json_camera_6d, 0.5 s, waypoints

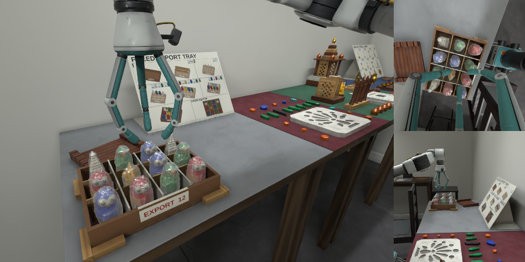R -93 2 397, 1 91 41, 30 39 -87, 49, tips 0 -31 200, 27 15 199, -27 15 200. Base. Camera 320, -1 -91 -41
{"arm": {"position": [-0.093, 0.002, 0.397], "rotation": [0.954, -0.134, 0.269, 0.300, 0.385, -0.873], "gripper": 0.049, "thumb": [0.000, -0.031, 0.200], "index": [0.027, 0.015, 0.199], "middle": [-0.027, 0.015, 0.200]}, "base": [0.000, 0.000, 0.000]}

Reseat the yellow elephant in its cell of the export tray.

{"arm": {"position": [-0.141, 0.030, 0.404], "rotation": [0.690, -0.306, 0.656, 0.724, 0.279, -0.631], "gripper": 0.049, "thumb": [0.000, -0.031, 0.200], "index": [0.027, 0.015, 0.199], "middle": [-0.026, 0.015, 0.200]}, "base": [0.000, 0.000, 0.000]}
